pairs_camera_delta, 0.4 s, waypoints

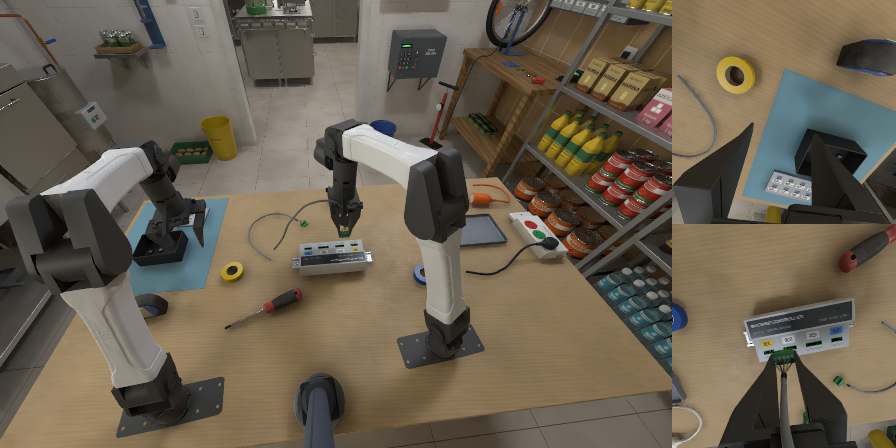R 23 21 674, -2 75 66, -99 6 -10, 25. L -398 59 672, 1 69 72, -97 18 -16, 75. Camera 644, 0 -67 -74

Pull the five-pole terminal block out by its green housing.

R: position x=+0 y=+0 z=+0 rotation rx=+0.6 ry=-0.2 rz=+0.2 grip=-10
